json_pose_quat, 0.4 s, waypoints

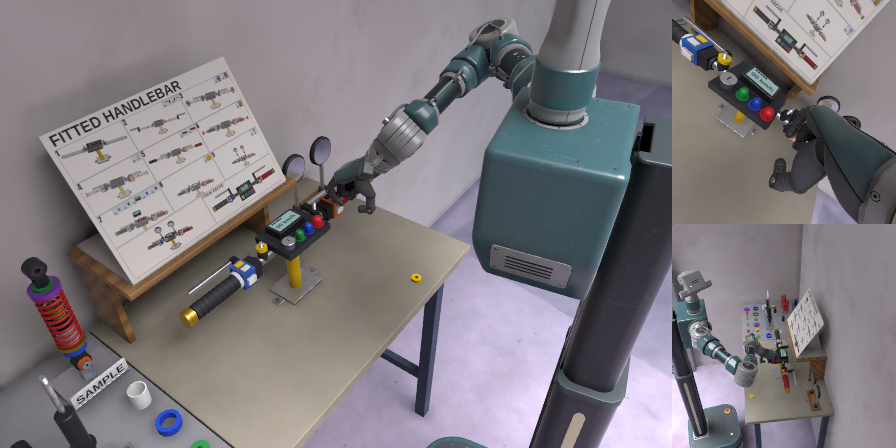R 425 -151 209, -1 3 -100, 100 -8 -1, 21, tips 17 22 107, 17 72 108, 6 44 74, -10 40 66, -21 39 59. Base. Camera -6 695 924, 38 -69 -62, -89 -46 -3
{"arm": {"position": [0.425, -0.151, 0.209], "rotation": [0.016, -0.734, -0.678, -0.007], "gripper": 0.021, "thumb": [0.017, 0.022, 0.107], "index": [0.017, 0.072, 0.108], "middle": [0.006, 0.044, 0.074], "ring": [-0.010, 0.040, 0.066], "little": [-0.021, 0.039, 0.059]}, "base": [0.000, 0.000, 0.000]}

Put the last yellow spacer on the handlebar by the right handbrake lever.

{"arm": {"position": [0.340, -0.195, 0.096], "rotation": [0.008, -0.757, -0.654, -0.003], "thumb": [0.017, 0.021, 0.106]}}
